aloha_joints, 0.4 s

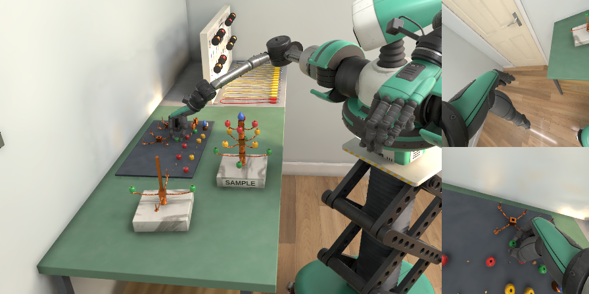R joints 92 100 -98 100 -126 48 -97, 464 -600 844, 23 13 -97, 51 -86 1, 6, tips 15 33 125, 15 63 126, 6 44 75, -10 40 66, -21 39 60. L joints 104 69 -41 121 89 -111 47, 401 269 1187, 0 0 -100, -100 0 0, 96, tips 15 12 123, 21 -106 124, 4 -106 125, -13 -107 122, -28 -104 102. Torso joints 205. Base. Camera 995 698 1537, -43 -77 -47, -86 51 -6
[1.819, 1.205, -0.724, 2.108, 1.554, -1.933, 0.815, 1.00, 0.015, 0.012, 0.123, 0.021, -0.106, 0.124, 0.004, -0.106, 0.125, -0.013, -0.107, 0.122, -0.028, -0.104, 0.102, 1.604, 1.742, -1.707, 1.745, -2.199, 0.830, -1.699, 0.06, 0.015, 0.033, 0.125, 0.015, 0.063, 0.126, 0.006, 0.044, 0.075, -0.010, 0.040, 0.066, -0.021, 0.039, 0.060, 0.205, 0.000, 0.000, 0.000]

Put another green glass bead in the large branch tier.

[1.819, 1.207, -0.723, 2.109, 1.555, -1.932, 0.815, 1.00, 0.015, 0.012, 0.123, 0.021, -0.106, 0.124, 0.004, -0.106, 0.125, -0.013, -0.107, 0.122, -0.028, -0.104, 0.102, 1.615, 1.756, -1.671, 1.763, -2.174, 0.870, -1.730, 0.00, 0.016, 0.044, 0.121, 0.017, 0.053, 0.122, 0.006, 0.044, 0.072, -0.010, 0.040, 0.063, -0.021, 0.039, 0.057, 0.205, 0.000, 0.000, 0.000]
